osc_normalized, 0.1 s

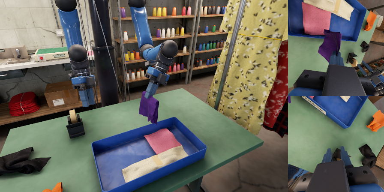R 540 -218 169, 37 -1 -93, 66 -70 27, 30. L 646 33 198, 13 -50 -86, 0 -86 50, 3. Base. Camera 1206 -243 548, -79 36 -49, 42 91 -1

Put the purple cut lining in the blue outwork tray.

[0.001, -0.001, -0.002, 0.000, 0.000, 0.000, 0.36, 0.001, -0.002, -0.001, 0.000, 0.000, 0.000, 0.93, 0.075, -0.155, -0.001]
